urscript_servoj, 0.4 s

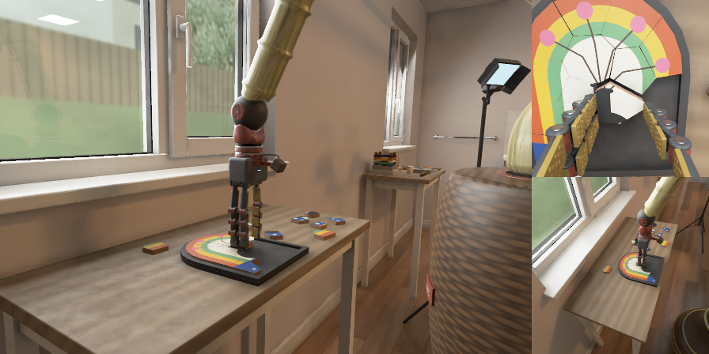R joints 18 30 34 88 0 27 -5, 568 -179 50, 0 0 -100, -23 -97 0, 55. Torso joints 314. Camera 296 576 289, 29 -95 -13, -96 -30 2
servoj([0.3223, 0.5282, 0.5963, 1.5337, -0.0040, 0.4760, -0.0843])
rq_move(149)
set_torso([0.314])

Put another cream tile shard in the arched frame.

servoj([0.3189, 0.5487, 0.5987, 1.5177, -0.0035, 0.4668, -0.0811])
rq_move(160)
